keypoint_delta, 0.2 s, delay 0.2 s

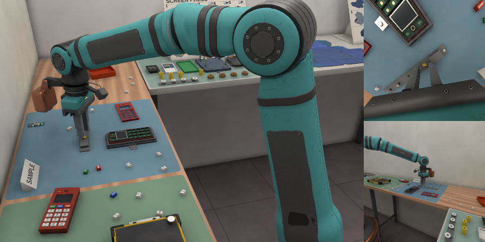R -292 520 864, 0 100 -1, -18 -1 -98, 23. Camera 1372, 0 49 87, 100 0 0

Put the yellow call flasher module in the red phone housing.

R499512499500499502500500502
